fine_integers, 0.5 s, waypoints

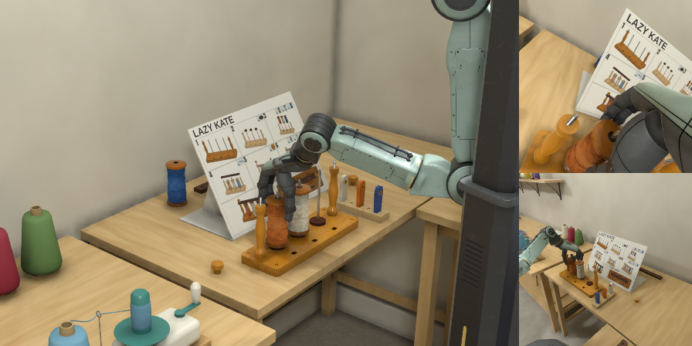R 424 179 127, 2 0 -100, 99 -11 2, 69, tips 19 12 149, 30 99 150, 9 100 150, -14 49 78. Base. Camera -1031 1343 1013, 73 -56 -39, -60 -80 1
42407,17912,12731,23377,20835,264,6879,1927,1161,14880,3042,9946,15034,860,9954,15049,-1351,4862,7838,0,0,0

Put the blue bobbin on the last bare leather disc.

42400,17886,22542,25674,17960,184,6844,1934,1181,14883,3039,9971,15034,856,9973,15048,-1353,4849,7957,13,0,-1
